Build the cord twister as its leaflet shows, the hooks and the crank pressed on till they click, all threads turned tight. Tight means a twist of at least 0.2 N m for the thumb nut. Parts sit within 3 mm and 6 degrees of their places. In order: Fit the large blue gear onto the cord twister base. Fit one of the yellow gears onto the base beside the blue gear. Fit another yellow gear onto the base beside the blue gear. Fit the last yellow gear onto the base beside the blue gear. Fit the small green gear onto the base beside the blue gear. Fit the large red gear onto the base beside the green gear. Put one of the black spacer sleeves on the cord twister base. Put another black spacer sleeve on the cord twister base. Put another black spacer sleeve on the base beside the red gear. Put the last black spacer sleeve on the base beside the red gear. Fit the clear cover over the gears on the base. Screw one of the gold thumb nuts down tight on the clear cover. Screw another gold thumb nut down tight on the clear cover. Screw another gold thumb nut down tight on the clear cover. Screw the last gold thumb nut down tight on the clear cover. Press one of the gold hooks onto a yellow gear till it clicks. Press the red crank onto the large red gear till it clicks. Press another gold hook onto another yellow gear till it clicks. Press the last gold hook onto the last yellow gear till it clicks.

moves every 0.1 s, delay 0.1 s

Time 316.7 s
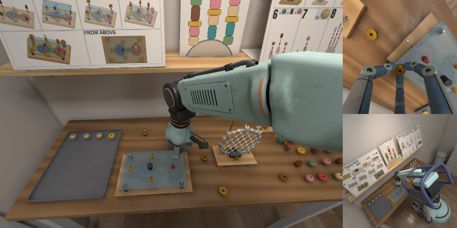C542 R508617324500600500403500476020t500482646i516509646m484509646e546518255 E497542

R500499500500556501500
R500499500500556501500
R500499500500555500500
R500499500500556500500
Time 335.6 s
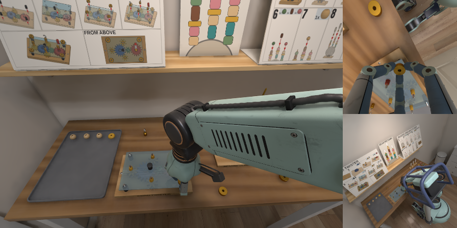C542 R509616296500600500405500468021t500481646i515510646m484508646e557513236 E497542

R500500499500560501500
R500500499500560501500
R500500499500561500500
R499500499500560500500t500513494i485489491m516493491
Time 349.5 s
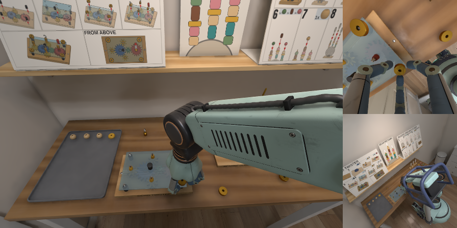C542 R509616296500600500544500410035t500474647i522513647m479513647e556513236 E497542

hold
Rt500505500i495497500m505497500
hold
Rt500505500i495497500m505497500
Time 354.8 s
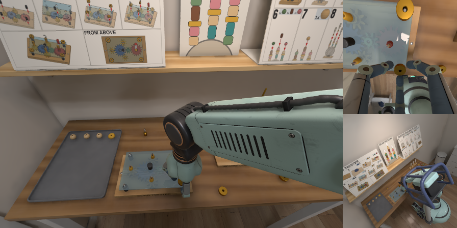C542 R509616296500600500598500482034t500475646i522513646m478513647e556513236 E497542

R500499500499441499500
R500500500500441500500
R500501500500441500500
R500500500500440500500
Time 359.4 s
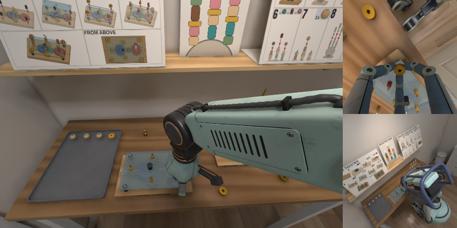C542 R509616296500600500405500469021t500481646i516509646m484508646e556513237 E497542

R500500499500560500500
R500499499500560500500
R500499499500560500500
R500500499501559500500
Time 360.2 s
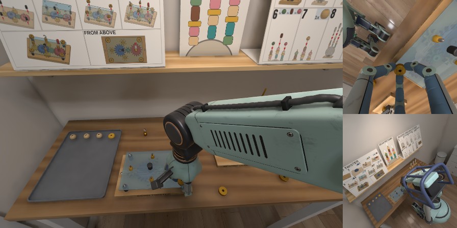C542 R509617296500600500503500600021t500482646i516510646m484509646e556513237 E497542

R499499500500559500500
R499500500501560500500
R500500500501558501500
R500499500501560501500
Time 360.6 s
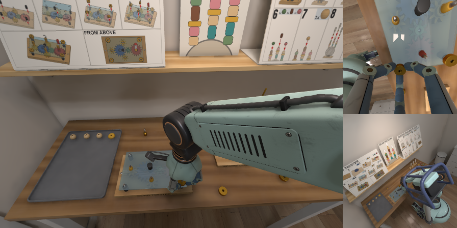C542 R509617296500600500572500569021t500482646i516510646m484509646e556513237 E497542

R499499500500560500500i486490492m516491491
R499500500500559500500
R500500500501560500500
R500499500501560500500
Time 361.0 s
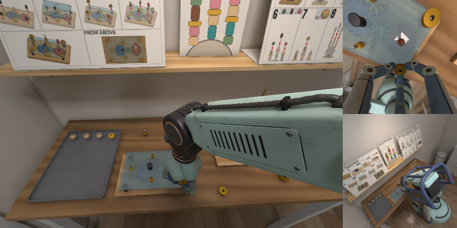C542 R509617296500600500597500476021t500482646i517509646m485509646e556513237 E497542

R500500500500546500500
R500500500500523500500
R500499500500506500500t500510495i486493493m512491493
Rt500508496i489494495m510492495
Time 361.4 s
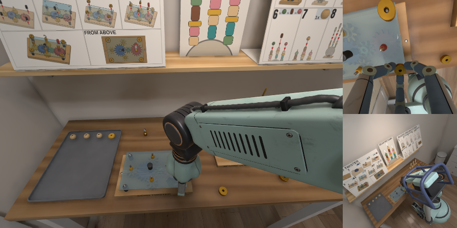C542 R509617296500600500579500438021t500482646i517509646m485509646e556513237 E497542

hold
Rt500505498i494497497m505496497
Rt500501500i500499500m501500500
Rt500498500i502501500m499501500
R500500500t500496500i503502500m497502500
Rt500496499i504502499m496502499
Rt500497500
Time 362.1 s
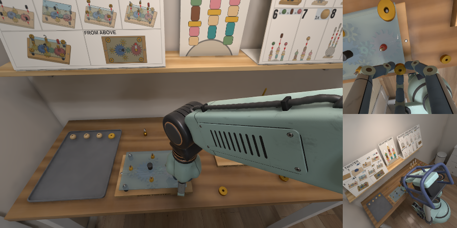C542 R509616296500600500579500439026t500479646i519510647m483510647e556513237 E497542

Rt500498500i502501500m497502500
hold
R500500500500488500500
R500500500500466500500t500499500
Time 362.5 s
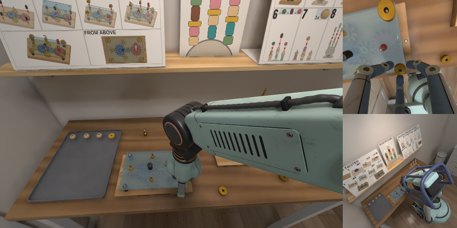C542 R509616296500600500579500439033t500476646i522512646m479512646e556513237 E497542

R500500500500451500500
R500500500500447500500i500501500
R500500500500446500500m499500500
R500500500500446500500
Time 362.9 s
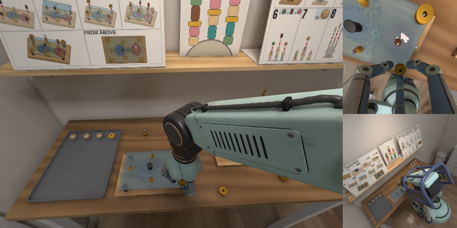C542 R509616296500600500600500498034t500475646i522512646m479513646e556513237 E497542

R500500500500445500500
R500500500500446499500
R500500500499447499500
R500500501499446500500
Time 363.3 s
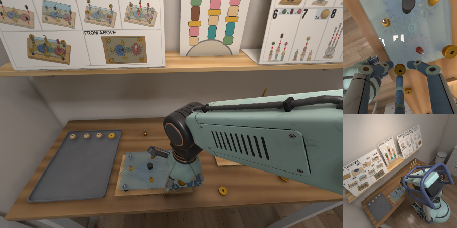C542 R509616296500600501569500572035t500475646i522513646m478513646e556513236 E497542

R500500501500445500500
R500500500500447500500
R500500499500445499500
R500500500500446499500
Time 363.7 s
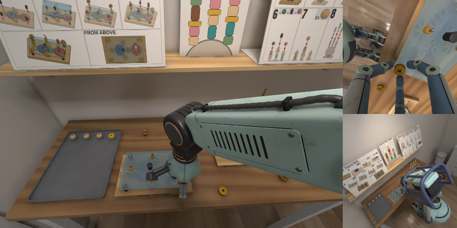C542 R509616296500600500495500600035t500475646i522513646m478513646e556513237 E497542

R500500500500446500500
R500500500499447500500
R500500500499446499500
R500500500500446499500
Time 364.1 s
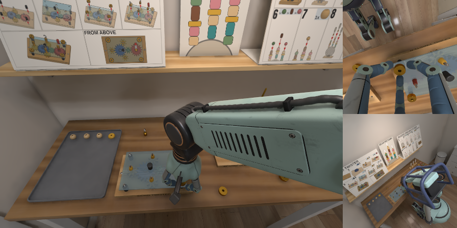C542 R509616296500600500418500557035t500475646i522513646m478513646e556513237 E497542

R500500500500446500500
R500499500500445500500
R500500500500458500500
R500500500500479500500
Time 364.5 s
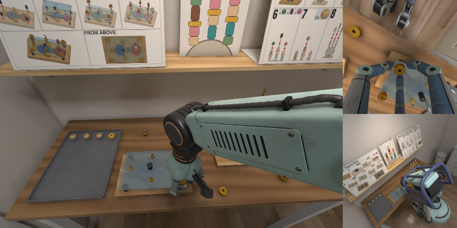C542 R509616296500600500401500489035t500475646i522513646m478513646e556513236 E497542

hold
hold
Rt500504500i496498500m504498500
hold
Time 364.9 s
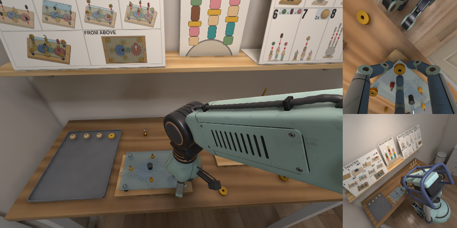C542 R509616296500600500404500471034t500475646i522513646m478513646e556513236 E497542

Rt500504500i496498500
Rt500504500i496497500m504498500
Rt500504500i496497500m504498500
Rt500499500i496497500m504498500
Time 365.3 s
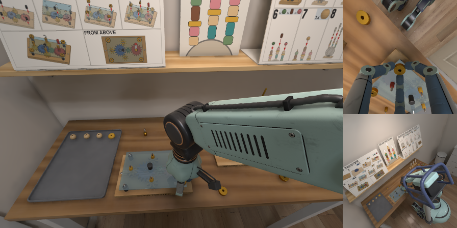C542 R509616296500600500404500471025t500480647i517510647m483510646e556513236 E497542

Rt500503498i496498498m504498498
Rt500511495i487493493m512493493
Rt500518492i480489487m519488488
Rt500518491i478488486m521487486
R500500500500504500500m520488487
R500500500500522500500i479488487
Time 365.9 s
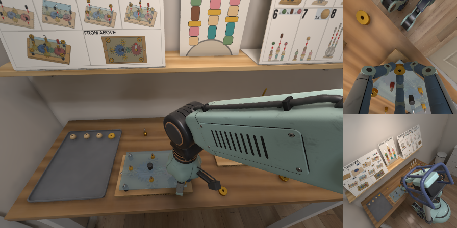C542 R509616296500600500404500471020t500481646i515509646m484509646e556513236 E497542

R500499500500541500500
R500499500500550500500m520487487
R500500500500553500500
R500500500500553500500
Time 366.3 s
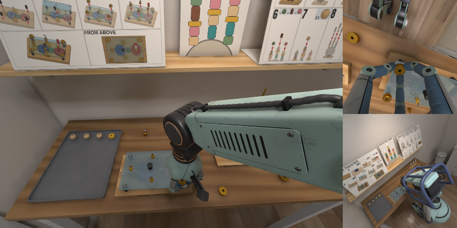C542 R509616296500600500402500521020t500482646i515509646m485509646e556513237 E497542

R500499500500552501500
R500499500501552501500
R500500500501553500500
R500500500500553500500
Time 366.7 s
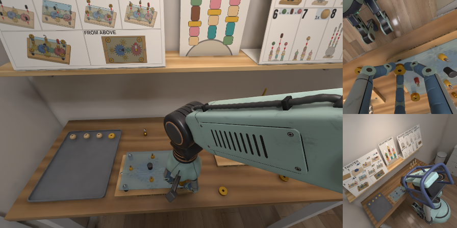C542 R509617296500600500446500584020t500482646i515509646m485509646e556513237 E497542

R500499500500553501500
R500499500500552501500
R500500500500552500500
R499500500500552500500
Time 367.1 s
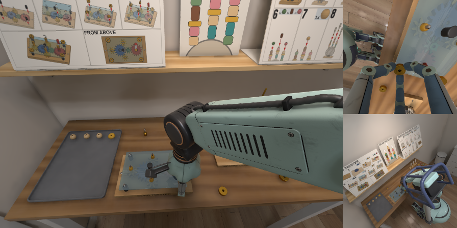C542 R509617297500600500523500597020t500482646i515509646m485509646e556513237 E497542

R499499500501553500500
R500499500501553500500
R500500500500549501500
R499500500500540501500
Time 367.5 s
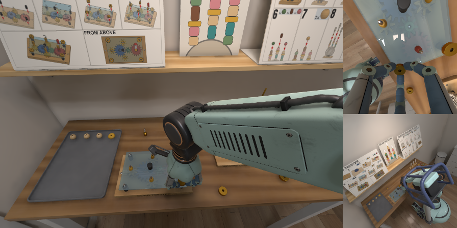C542 R509617296500600500585500553020t500482646i516508646m485510646e556513237 E497542

R499499500500527500500t500516492m518485487
R499499500500521500500
R500500500500520500500i476492486m516481487
R500500500500521500500i475494486m516479487
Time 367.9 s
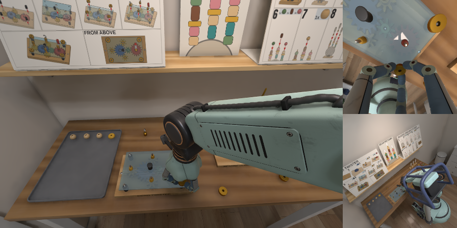C542 R509617296500600500600500508020t500482645i517505646m487513645e556513237 E497542

R500499499500521500500i475496487m514478487
R499499499500521500500
R499500499500520500500i475497487m514477487
R499499500500520500500i474497487m513476487
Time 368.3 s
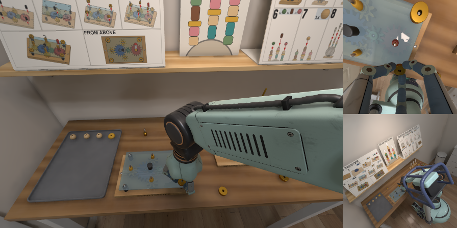C542 R509617296500600500596500474020t500482645i517505645m487514645e556513237 E497542

R500499500500521500500
R500500500500521500500i473498486
R499500500500520500500
R499500500500512500500
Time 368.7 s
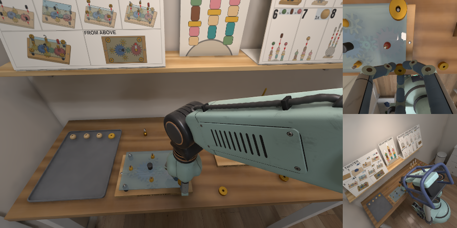C542 R509617297500600500584500446020t500482645i517505646m485511645e556513237 E497542

Ri472499486m515478487
hold
R500499500500501500500
Rt501516492i472500486
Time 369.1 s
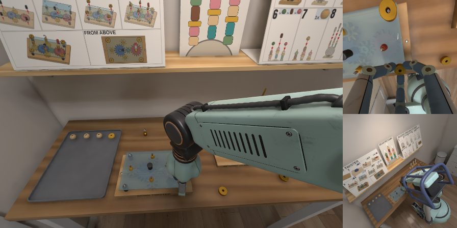C542 R509617296500600500580500441020t500482645i517506646m485510645e556513237 E497542

Rt500512495i479496490m514486491
Rt500504498i493499497m504494497
Rt500499500i501499500m499501500
Rt500497500i503501500m497501500
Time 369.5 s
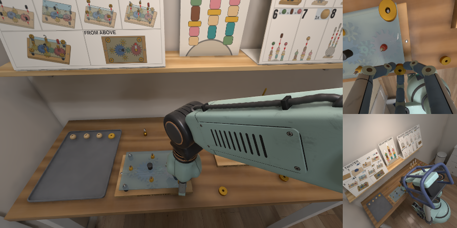C542 R509616296500600500580500440021t500481646i517507646m485511646e556513237 E497542

Rt500495500i504502500m496502500
Rt500492500i506505500m493502500
Rt500494500i504505500
hold
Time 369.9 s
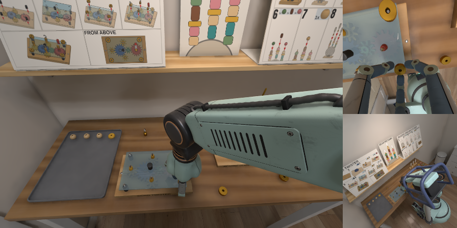C542 R509616297500600500580500440031t500476646i522509646m481513646e556513237 E497542

Rt500499501
hold
R500498500i500501500
R500492500
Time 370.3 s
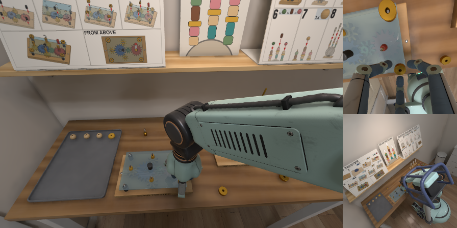C542 R509616296500600500580500440039t500472647i524513646m477514646e556513237 E497542

R500485500500499500500
R502481500500491500500
R504479500500481500500
R507486499500472500500
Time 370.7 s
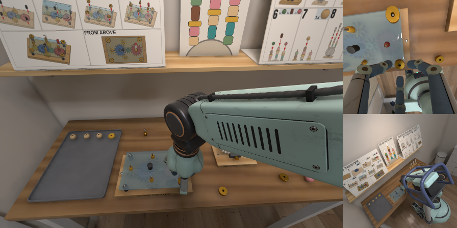C542 R510609296500600500585500448039t500472647i524513646m477514646e558512234 E497542

R509493499500465500500
R510497499500462500500
R510499500500461500500
R509500500500461499500
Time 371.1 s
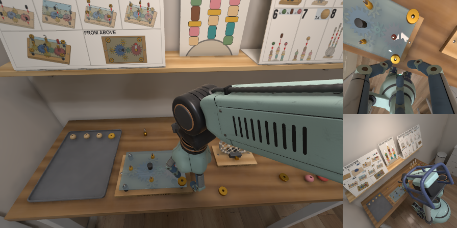C542 R514606296499600500600501505039t500472647i524513646m477514646e560512230 E497542

R510501499500460499500
R510502499500461500500
R509502499500461500500
R509502499500461500500
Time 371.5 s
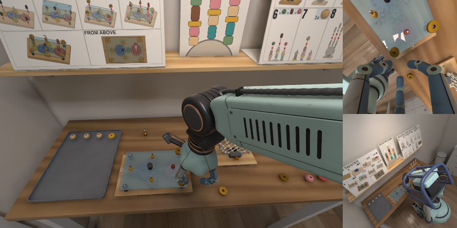C542 R518607296499600500584501554039t500472647i524514646m477514646e561512228 E497542

R509502499500460500500
R510503499500460499500
R509503499500461499500
R509503499500461500500
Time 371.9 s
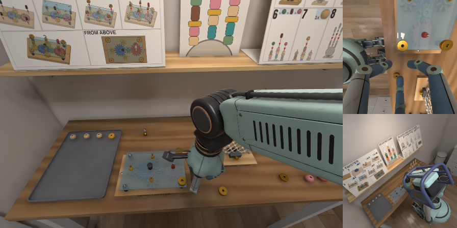C542 R522608295500600500539500592039t500472647i524514646m477514646e561511226 E497542

R509504499500461500500
R509504499500461499500
R509504499500460499500
R509504499500460500500
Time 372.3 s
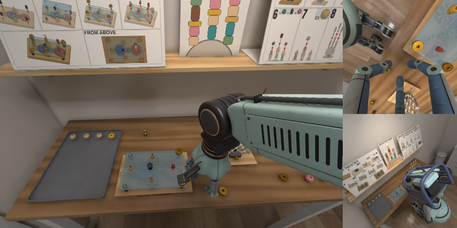C542 R526610295500600500481500598039t500472647i524514646m477514646e561511224 E497542

R508504499500461500500
R508505499500461499500
R508505499500461499500
R508504499500461500500
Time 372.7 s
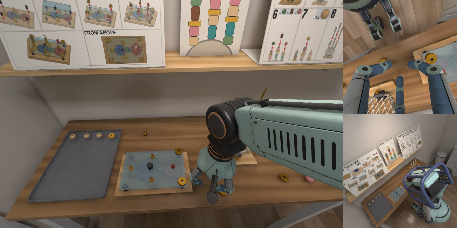C542 R530612294500600500424500566039t500472647i524514646m477514646e560511223 E497542

R509504498500461500500
R509505498500461499500
R508505499500461499500
R508505499500460500500
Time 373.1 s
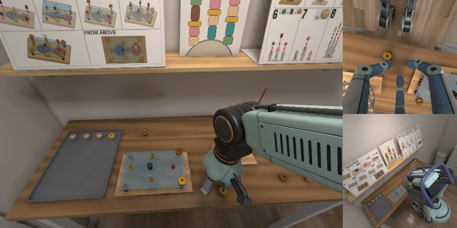C542 R533614294500600500402500520039t500472647i524514646m477514646e560511222 E497542

R508505499500460500500
R508506499500460499500
R508506499500461499500
R508505499500462500500
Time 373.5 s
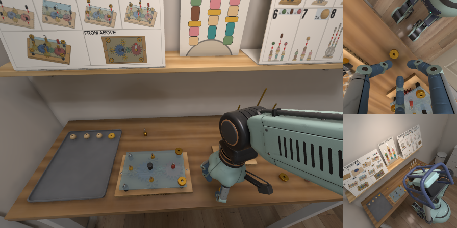C542 R536616293500600500408500461039t500472647i524514646m477514646e559511221 E497542

R508505499500461500500
R508505499500462499500
R507505499500465499500
R506504499500472500500
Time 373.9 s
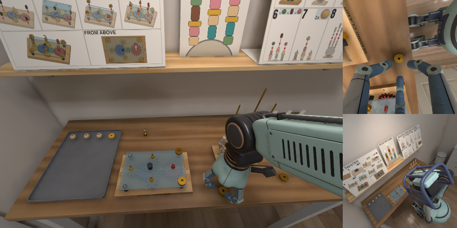C542 R540618293500600500444500417039t500472647i524514646m477514646e557511221 E497542

R504503499500481500500
R502502499500488500500
R501501500500492500500
R501500500500496500500
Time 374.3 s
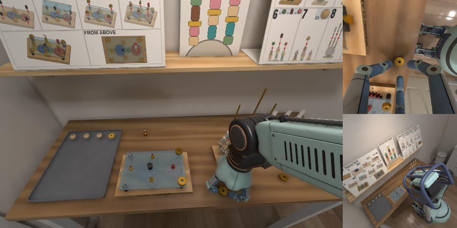C542 R541620293500600500468500405039t500472647i524514646m477514646e557511221 E497542

R501500500500498500500
hold
hold
R502508501
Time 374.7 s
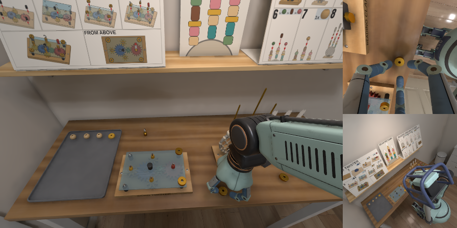C542 R542620293500600500471500404039t500472647i524514646m477514646e557511221 E497542

R503515502
R502518501
R501516500
R501510500
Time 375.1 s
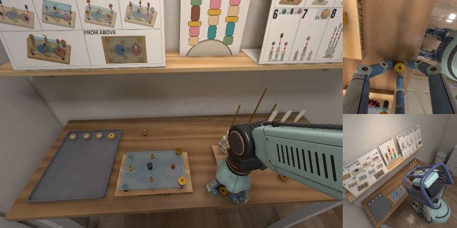C542 R543626293500600500471500404039t500472647i524514646m477514646e556511225 E497542

hold
hold
hold
Rt500506500i496498501m503498501
hold
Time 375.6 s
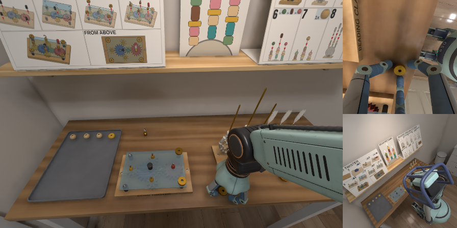C542 R543627293500600500471500404038t500474647i523513646m477514646e555511226 E497542

Rt500506499i496498500m503497500
Rt500506500i495497500m505497500
Rt500505500i495497500m505497500
Rt500505500i495497500
